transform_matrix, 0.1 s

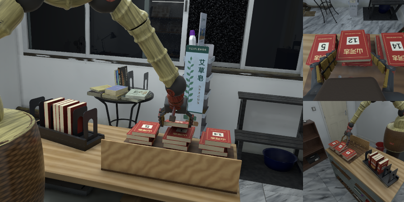R 620 -526 142, 63 -1 -78, -2 -100 -1, 112. Base. Camera -595 -602 588, 95 15 -27, 17 -98 5
matrix: 0.780 -0.018 0.626 0.620 -0.017 -1.000 -0.007 -0.526 0.626 -0.005 -0.780 0.142; gripper: 0.112
base: 0.000 0.000 0.000

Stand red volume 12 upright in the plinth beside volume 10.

matrix: 0.878 -0.019 0.479 0.633 -0.019 -1.000 -0.004 -0.526 0.479 -0.006 -0.878 0.167; gripper: 0.103
